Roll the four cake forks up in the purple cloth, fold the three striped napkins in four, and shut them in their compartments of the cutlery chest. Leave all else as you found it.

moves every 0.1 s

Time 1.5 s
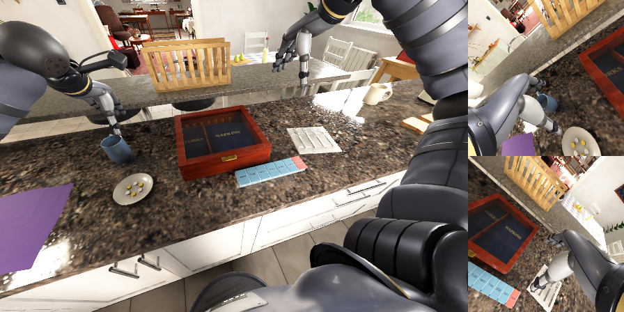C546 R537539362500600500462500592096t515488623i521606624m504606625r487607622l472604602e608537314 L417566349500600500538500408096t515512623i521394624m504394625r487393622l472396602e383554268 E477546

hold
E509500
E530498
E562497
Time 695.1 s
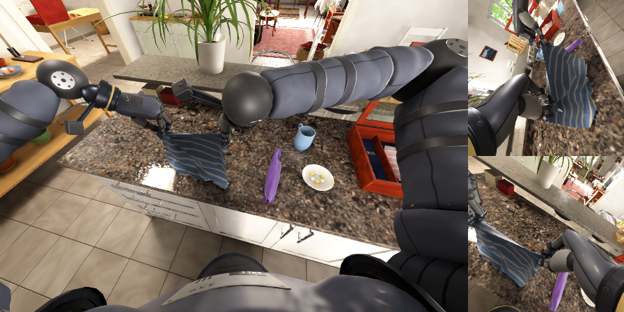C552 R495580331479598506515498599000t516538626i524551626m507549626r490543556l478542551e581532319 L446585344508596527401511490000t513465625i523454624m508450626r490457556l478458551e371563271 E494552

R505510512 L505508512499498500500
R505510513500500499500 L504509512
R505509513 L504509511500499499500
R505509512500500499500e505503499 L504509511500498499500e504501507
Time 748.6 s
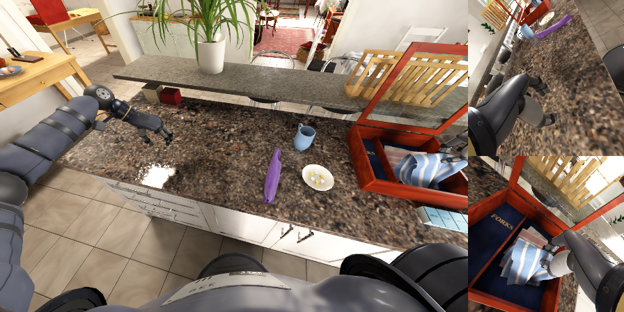C552 R678606331500600500526500597000t515540622i523556624m506556624r490543556l478541551e636571239 L427615359500600500401500488048t515485624i524422625m506422625r490460566l479461560e382572284 E494552

R502503505
R503506508
R504508510
R504508512
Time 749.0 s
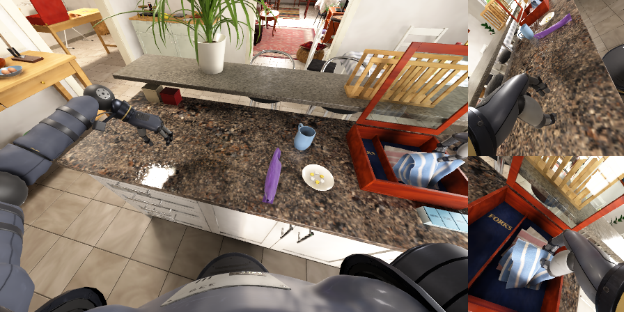C552 R680609334500600500525500597000t515540622i523556624m506556624r490543556l478541551e637568242 L427615359500600500401500488048t515485624i524422625m506422625r490460566l479461560e382572284 E494552

R503508512e502487510
R503508511e502483509
R504509510e502482511
R503510510e501484512
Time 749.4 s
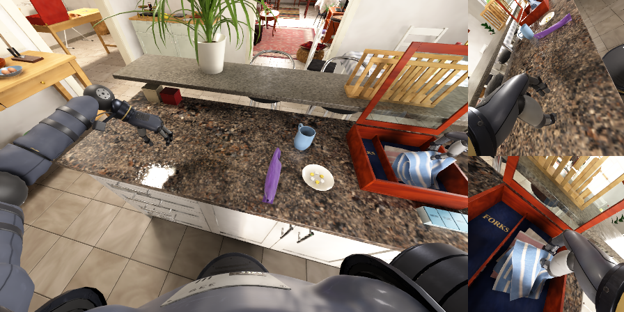C552 R681613339500600500525500597000t515540622i523556624m506556624r490543556l478541551e638561247 L427615359500600500401500488048t515485624i524422625m506422625r490460566l479461560e382572284 E494552

R503510510e500485513
R503511510
R503511509
R503510509
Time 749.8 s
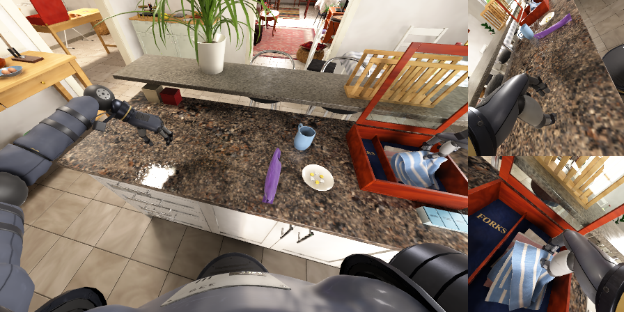C552 R683618343500600500525500597000t515540622i523556624m506556624r490543556l478541551e637556253 L427615359500600500401500488048t515485624i524422625m506422625r490460566l479461560e382572284 E494552

R503510509
R503508507e498495514
R502506505e498500509 Le501502500
R501503503
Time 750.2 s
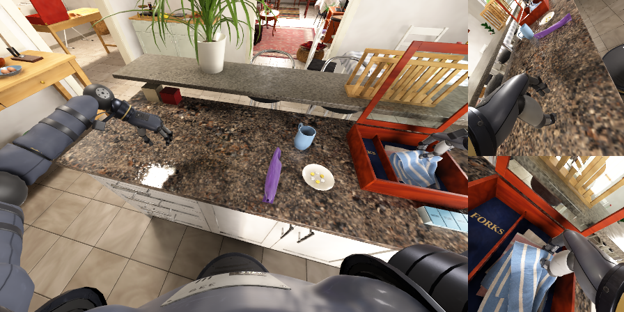C552 R684621346500600500525500597000t515540622i523556624m506556624r490543556l478541551e637552259 L427615359500600500401500489048t515485624i524422625m506422625r490460566l479461560e382572284 E494552

hold
hold
hold
hold
R500502501
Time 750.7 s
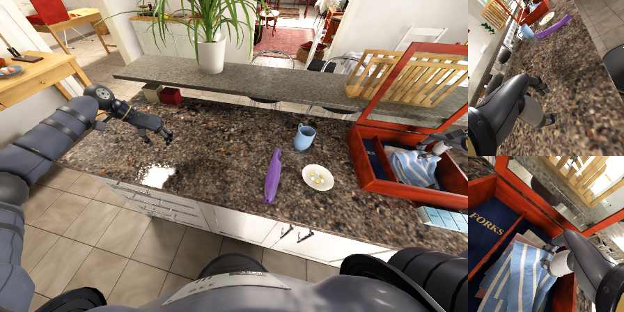C552 R684621347500600500525500597000t515540622i523556624m506556624r490543556l478541551e636552260 L427615359500600500401500488048t515485624i524422625m506422625r490460566l479461560e382572284 E494552

R500503502
R500504504
R500504505
R500505505
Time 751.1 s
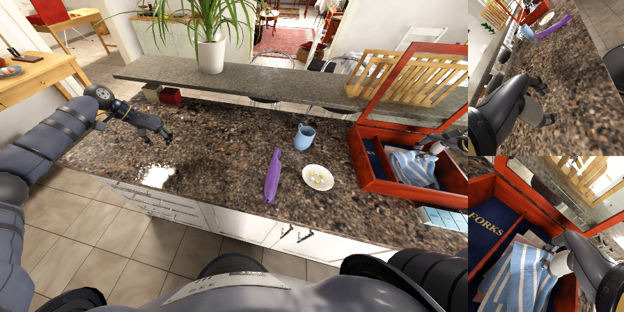C552 R684623348500600500525500597000t515540622i523556624m506556624r490543556l478541551e636552263 L427615359500600500401500488048t515485624i524422625m506422625r490460566l479461560e382572284 E494552

R500505505501500499500
R500504504e499504504 Le500499500
R500503503500500500500e499504504
Re499502504
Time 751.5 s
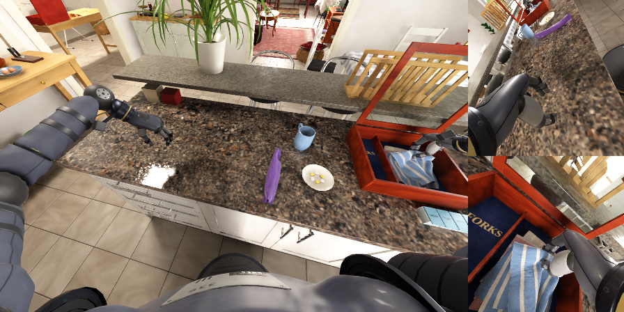C552 R684625350500600500526500597000t515540622i523556624m506556624r490543556l478541551e635553265 L427615359500600500401500488048t515485624i524422625m506422625r490460566l479461560e382572284 E494552

hold
hold
hold
R500500501t502509497i500496499m500496498
R501500503t501498500i501504500m500504500r500498503l500500502
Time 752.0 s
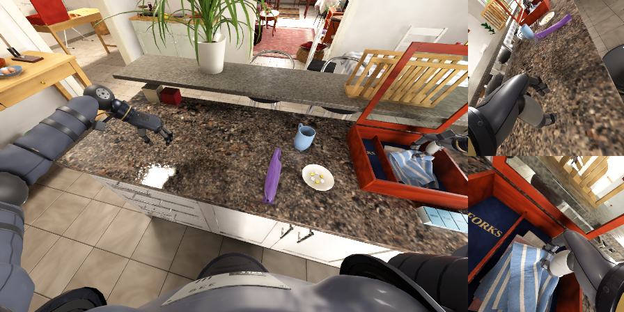C552 R684625350500600500525500597000t515540622i523556624m506556624r490543556l478541551e635553266 L427615359500600500401500488048t515485624i524422625m506422625r490460566l479461560e382572284 E494552

R501500505t500485502i501513501m500513501r500499505l501497505
R501500505t500481502i500516501m500516501r500498506l501498505
R501500504t500483502m500513501e499504504 Le500499500
R501499504r500500502e498505504
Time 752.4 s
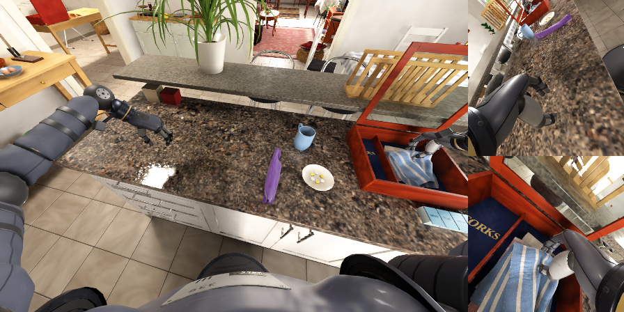C552 R684625352500600500525500597031t515524624i523571626m506571625r490541562l478539556e634554268 L427615359500600500401500489048t515485624i524422625m506422625r490460566l479461560e382572284 E494552

R502500503t500497500m500502500r500500502l500500502e498504505
R501500504r500500502
R500499504r500500502
R500498504r500500502l501500502
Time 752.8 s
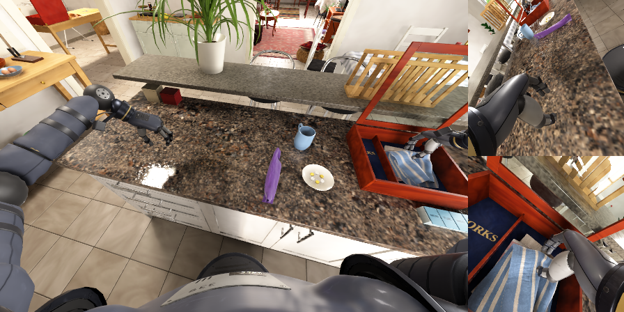C552 R685625354500600500525500597036t515522624i523572626m506572625r490541564l478539558e633555271 L427615359500600500401500488048t515485624i524422625m506422625r490460566l479461560e382572284 E494552

R501499504
R502499504
R501499504
R501498504r500499501
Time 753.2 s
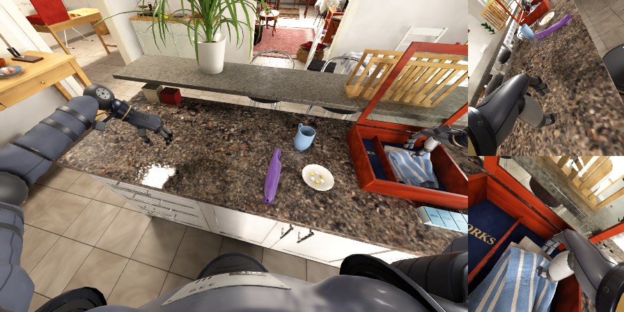C552 R685625356500600500525500597036t515521624i523572626m506572625r490541565l479539560e632555274 L427615359500600500401500488048t515485624i524422625m506422625r490460566l479461560e382572284 E494552

R501498504
R501499504
hold
hold
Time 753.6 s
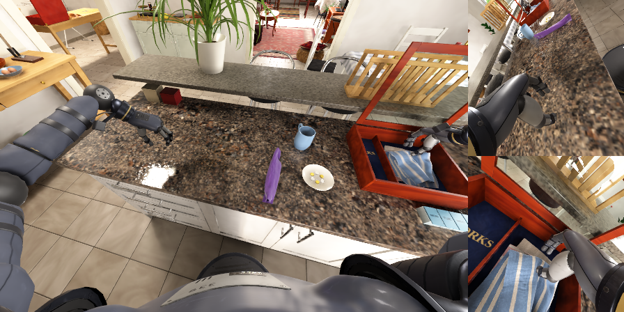C552 R686624357500600500525500597036t515521624i523572626m506572625r490540566l479539560e631556276 L427615359500600500401500488048t515485624i524422625m506422625r490460566l479461560e382572284 E494552

hold
hold
hold
R500493500
R500485500
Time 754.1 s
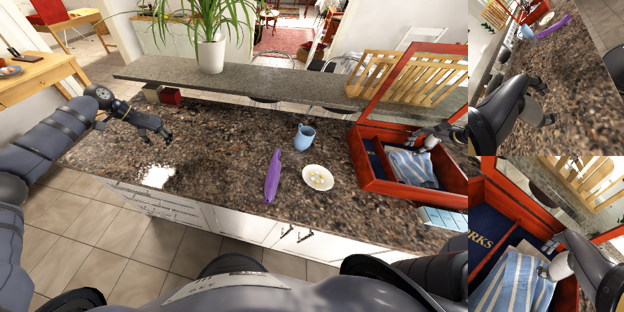C552 R686622357500600500525500597036t515521624i523572626m506572625r490540566l479539560e631556276 L427615359500600500401500488048t515485624i524422625m506422625r490460566l479461560e382572284 E494552

R499477499
R496472496
R491472492
R486475489
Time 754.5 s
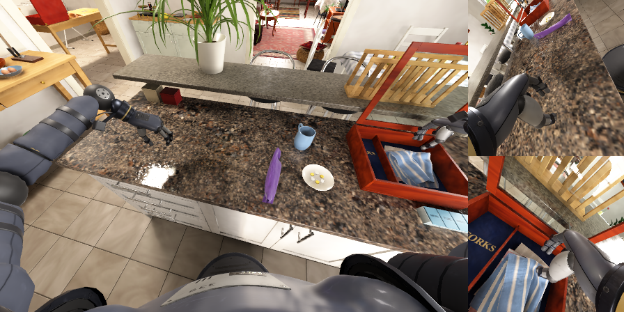C552 R683611355501600500526500597036t515521624i523572626m506572625r490540566l479539560e634551268 L427615359500600500401500488048t515485624i524422625m506422625r490460566l479461560e382572284 E494552

R483478487
R481480485
R479481485
R478482486
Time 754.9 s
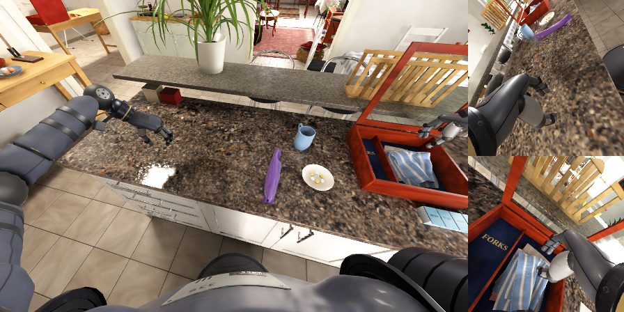C552 R675602349501600501526499597036t515521624i523572626m506572625r490540566l479539560e637553254 L427615359500600500401500488048t515485624i524422625m506422625r490460566l479461560e382572284 E494552

R476486487499496501500
R473490489499493501500
R472493490500492500500
R471494491500492500500
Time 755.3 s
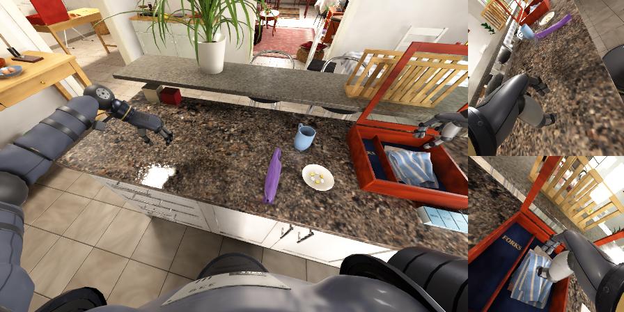C552 R663598344501600501516499599036t515521624i523572626m506572625r490540566l479539560e638557245 L427615359500600500401500488048t515485624i524422625m506422625r490460566l479461560e382572284 E494552

R470494491500491501500e499509486
R469495491500491501500e499510488
R470495491500492501500
R471495491499492500500
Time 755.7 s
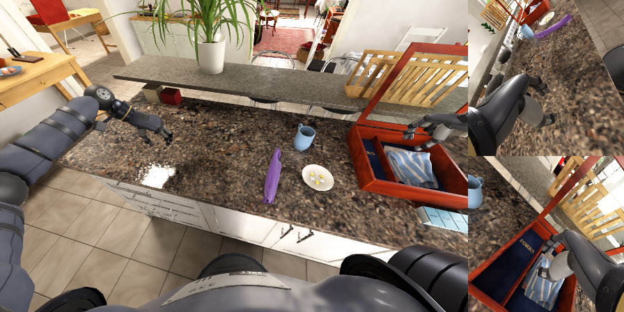C552 R650596341500600501504499600036t515521624i523572626m506572625r490540566l479539560e638561239 L427615359500600500401500488048t515485624i524422625m506422625r490460566l479461560e382572284 E494552

R470495491499491500500
R470495491500491501500
R471494491500492501500
R472494492500492500500
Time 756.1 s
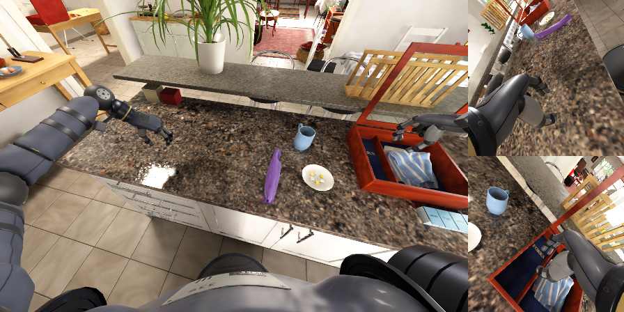C552 R637594337500600500491500600036t515521624i523572626m506572625r490540566l479539560e637563236 L427615359500600500401500488048t515485624i524422625m506422625r490460566l479461560e382572284 E494552

R476496493500493500500
R483497495500495501500
R491499498e500503500
Re500503502
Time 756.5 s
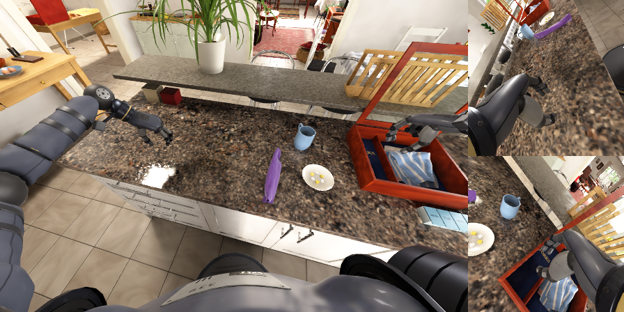C552 R631592335500600501485499599036t515521624i523572626m506572625r490540566l479539560e637563234 L427615359500600500401500489048t515485624i524422625m506422625r490460566l479461560e382572284 E494552

R500500500
hold
hold
hold
R491500500500498500500t500492500i500508500m500508500 L500500497t500502500i500498500m500498500
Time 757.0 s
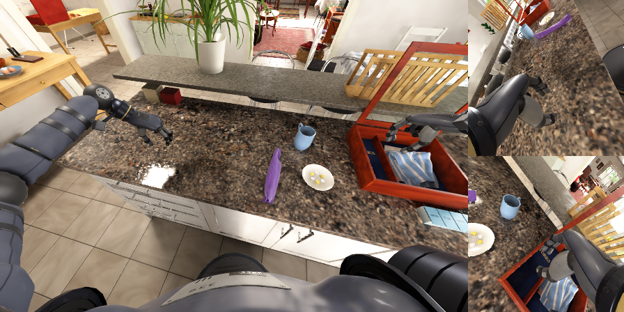C552 R631592335500600501485499599036t515521624i523572626m506572625r490540566l479539560e637563234 L427615359500600500401500488048t515485624i524422625m506422625r490460566l479461560e382572284 E494552

R480500501500495500500 L501499495
R468499502500492499500 L501498492500501500500i500498500
R459499503500490499500 L502498490
R456500503500489500500 L502499489500501500500
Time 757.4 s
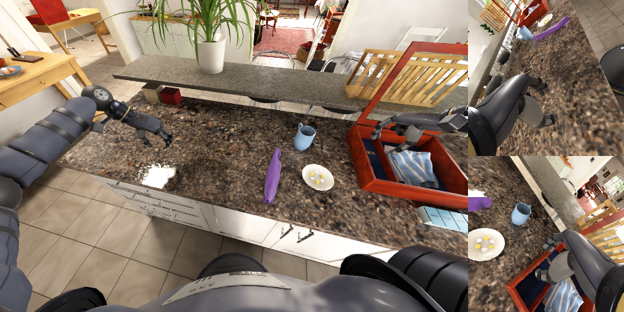C552 R618592336501600500475500597051t515514624i523580626m507580625r490540566l479539560e637562236 L427614356500600500401500489052t515487624i524420625m506420625r490460566l479461560e380572282 E494552

R456500503500489501500 L502499489500501500500
R456500502499489501500 L503498489500502499500e495496495
R456500502500488500500e500494518 L502497490
R455500503500489500500 L502497490500501500500
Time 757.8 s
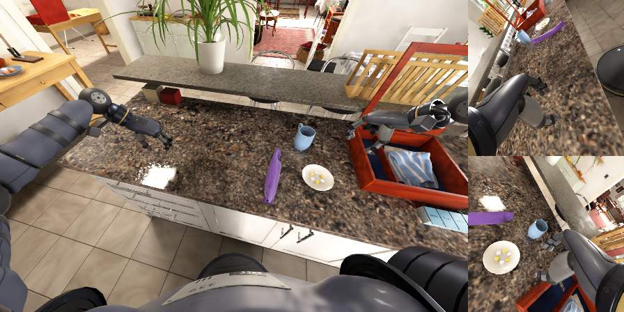C552 R599593337500600500458500591052t515514624i523580626m507580625r490540566l479539560e638559243 L428614351500600501400500491052t515487624i524420625m506420625r490460566l479461560e377571279 E494552

R455500503500489500500 L502499489499501500500
R456500503500489500500 L502499489499501500500
R456500503500489501500 L503498489500502500500
R456500503500489501500 L503498489
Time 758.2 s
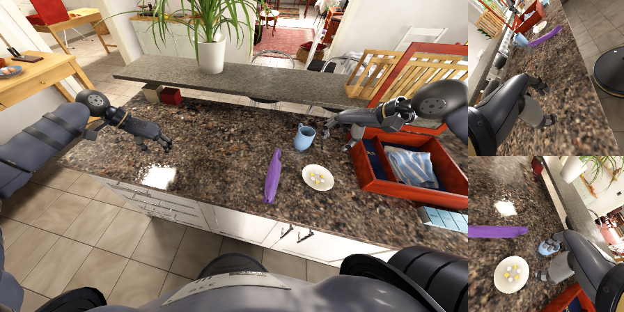C552 R580593339500600500444500583052t515514624i523580626m507580625r490540566l479539560e638553253 L429613346500600500400500494052t515487624i524420625m506420625r490460566l479461560e376571276 E494552

R456500502500489500500 L502498489500501500500
R456500503500489500500 L502498489
R456501504500490500500 L502498489500501500500
R456502504500491500500e487483535 L502498489500502500500
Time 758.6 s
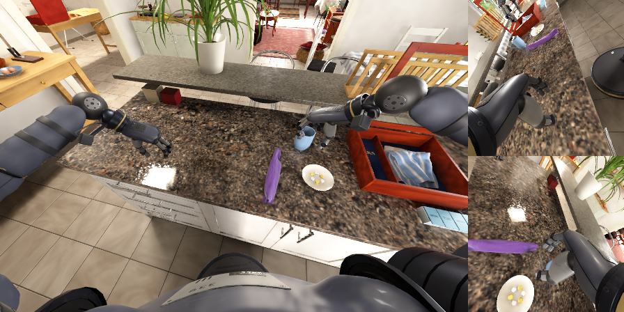C552 R561593340501600500431501573052t515514624i523580626m507580625r490540566l479539560e634547268 L430612341500600501400500495052t515487624i524420625m506420625r490460566l479461560e373571272 E494552

R456503504500491501500e485481534 L502498490
R456503505501491501500 L502498490499501500500
R456504505501492500500 L503498489499501500500
R456504505500492500500 L503498489500502499500
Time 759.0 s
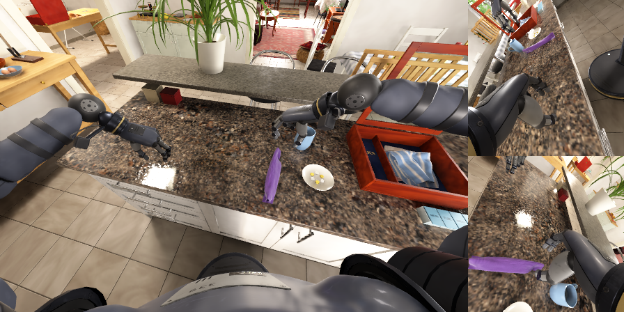C552 R541594342501600500422501563052t515514624i523580626m507580625r490540566l479539560e626540283 L431611337499600500400499497052t515487624i524420625m506420625r490460566l479461560e372570270 E494552

R457503505500492501500 L502498489
R457504505500492501500e473491533 L502498489500501500500
R456504505501492501500e470491532 L503498489
R456504504500491500500e468493531 L502499489500501500500
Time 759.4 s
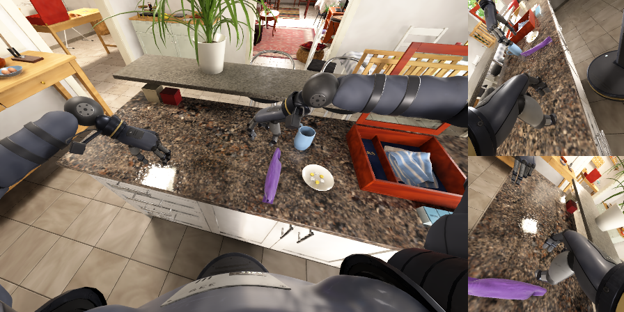C552 R522596345500600500415500553052t515514624i523580626m507580625r490540566l479539560e614536298 L432610332500600500400500499052t515487624i524420625m506420625r490460566l479461560e370570267 E494552

R457503505500491500500e467496529 L502499489499502500500
R457503506501492500500e466498527 L502498489
R457504505500492501500e464500525 L502498489500501500500
R456504504500492501500 L502498489500501500500
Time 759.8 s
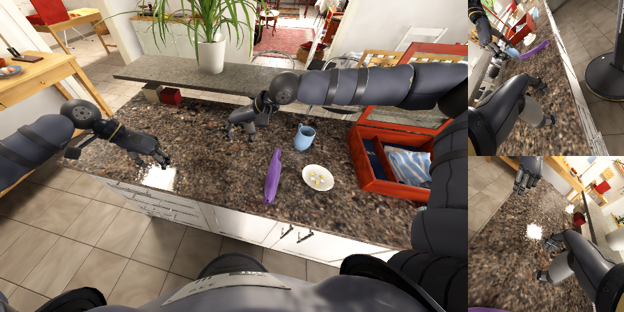C552 R503598347501600499409501541052t515514624i523580626m507580625r490540566l479539560e599534311 L433610327500600500400500501052t515487624i524420625m506420625r490460566l479461560e369569264 E494552

R456503505501492500500 L503498489500502500500
R457503505501492500500 L503498489
R457504505500492501500 L502498489500501500500
R457504505500491501500e460508515 L502498489500501500500
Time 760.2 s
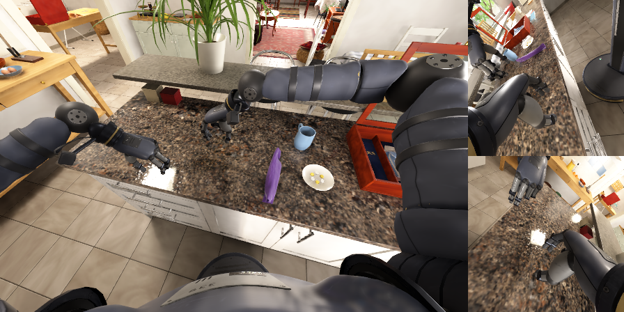C552 R484600349501600500405501530052t515514624i523580626m507580625r490540566l479539560e582537319 L434609323500600500400500503052t515487624i524420625m506420625r490460566l479461560e368568261 E494552

R457504505500491500500e459506512 L503498489
R456503505501492500500 L503498489500501499500
R456504504501492501500 L502498489500502499500
R457503505500492501500 L502497490
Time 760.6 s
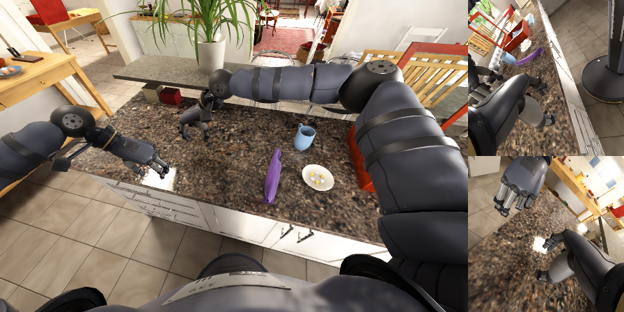C552 R465601351500600500401500517052t515514624i523580626m507580625r490540566l479539560e564542324 L435608318500600500400500505052t515487624i524420625m506420625r490460566l479461560e367567258 E494552

R459504505500492500500 L502498490499501500500
R466503504501494500500 L502499491
R475502502501495500500e473504498 L502499494500501500500
R488500501e485501499 L501499497
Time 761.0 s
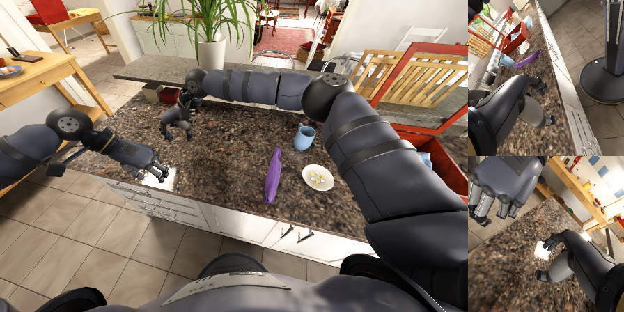C552 R450603353501600500400501507052t515514624i523580626m507580625r490540566l479539560e548547325 L436608314500600500400500506052t515487624i524420625m506420625r490460566l479461560e366566256 E494552

R497500500
hold
L501500500
hold
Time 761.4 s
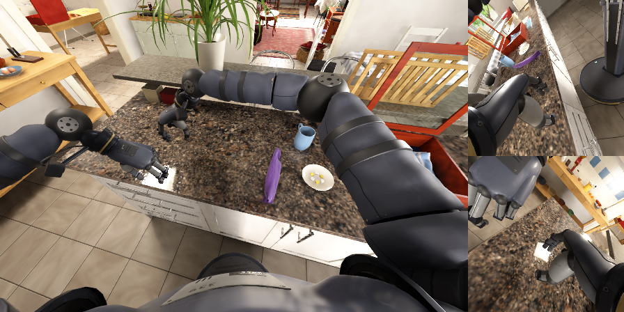C552 R449603353501600500400501507052t515514624i523580626m507580625r490540566l479539560e546547325 L436607314500600500400500507052t515487624i524420625m506420625r490460566l479461560e365566256 E494552

hold
B500500502
B500500507
B500500515
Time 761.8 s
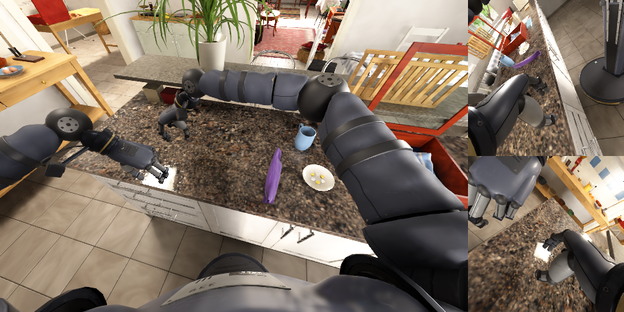C552 R449603353501600500400501507052t515514624i523580626m507580625r490540566l479539560e546547325 L436607314500600500400500507052t515487624i524420625m506420625r490460566l479461560e365566256 E494552

R500500500 B500500524
L499500499 B500500532
R498500499 B500500539
L499500499 B500500546
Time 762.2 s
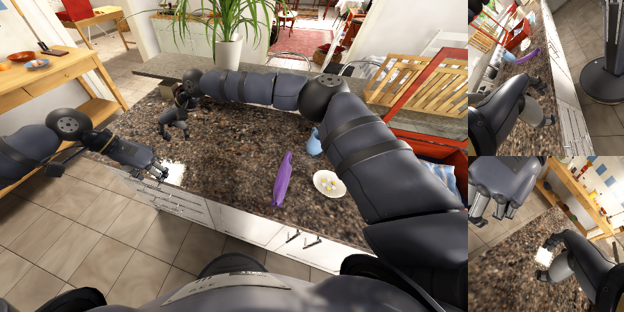C552 R449603353501600500400501507052t515514624i523580626m507580625r490540566l479539560e546547325 L436608314500600500400500507052t515487624i524420625m506420625r490460566l479461560e366566256 E494552

B500500553
B500500559
B500500564
R499499499 B500500569
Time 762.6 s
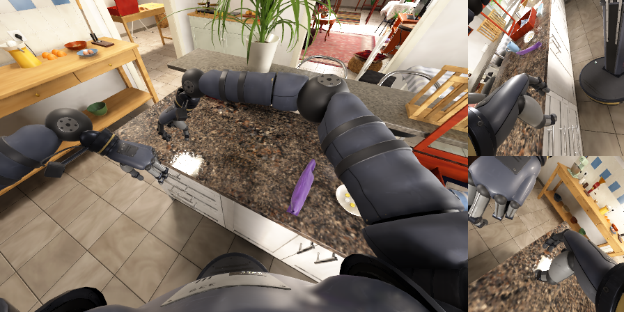C552 R449603353501600500400501507052t515514624i523580626m507580625r490540566l479539560e546547325 L436608314500600500400500507052t515487624i524420625m506420625r490460566l479461560e365566256 E494552

B500500573
L500499499 B500500577
B500500580
B500500582
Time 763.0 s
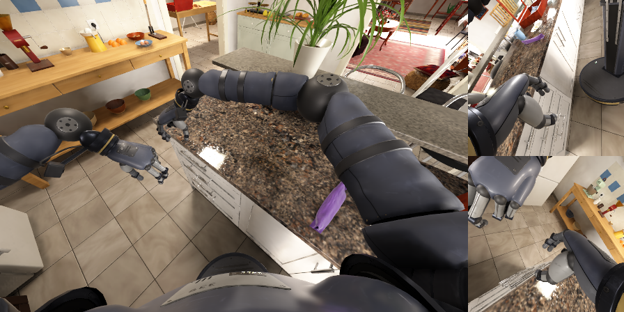C552 R449603353501600500400501507052t515514624i523580626m507580625r490540566l479539560e546547325 L436607314500600500400500507052t515487624i524420625m506420625r490460566l479461560e366566256 E494552

L500500499 B500500583
B500500583
B500500583
B500500582
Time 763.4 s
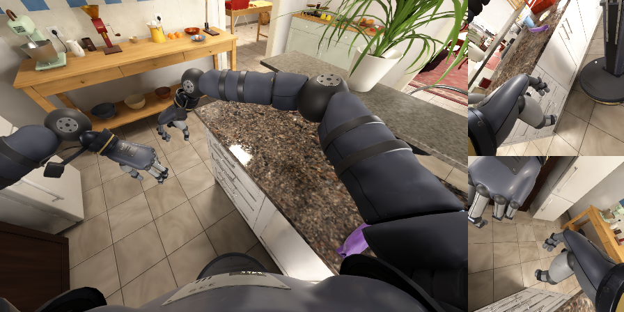C552 R449603353501600500400501507052t515514624i523580626m507580625r490540566l479539560e546547325 L436607314500600500400500507052t515487624i524420625m506420625r490460566l479461560e366566256 E494552

B500500581
R500500500 B500500578
B500500574
B500500570
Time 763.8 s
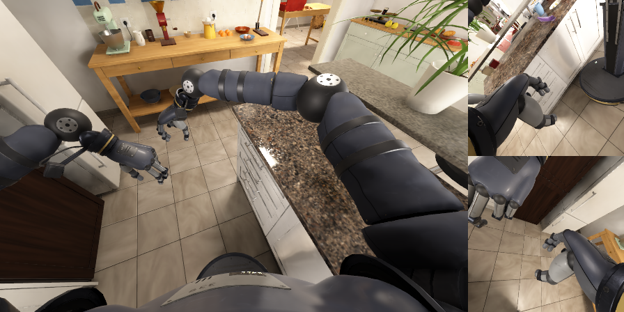C552 R449603353501600500400501507052t515514624i523580626m507580625r490540566l479539560e546547325 L436608314501600500400501507052t515487624i524420625m506420625r490460566l479461560e366566256 E494552

B500500565
B500500559
B500500553
R502500500 B500500547
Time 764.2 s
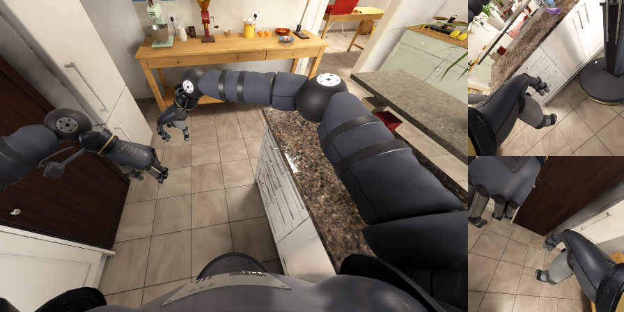C552 R449603353501600500400501507052t515514624i523580626m507580625r490540566l479539560e546547325 L436607314501600500400501507052t515487624i524420625m506420625r490460566l479461560e366566256 E494552

B500500540
L501500501 B500500533
B500500525
B500500517
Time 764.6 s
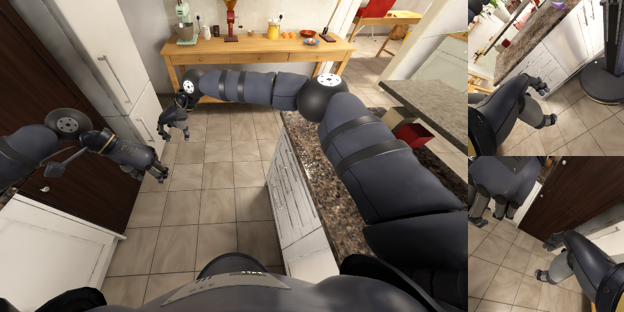C552 R449603353501600501400501507052t515514624i523580626m507580625r490540566l479539560e546547325 L436608314501600500400501507052t515487624i524420625m506420625r490460566l479461560e366566256 E494552

R502500501 L502499500 B500500509
B497500503
B489500500
B477500499
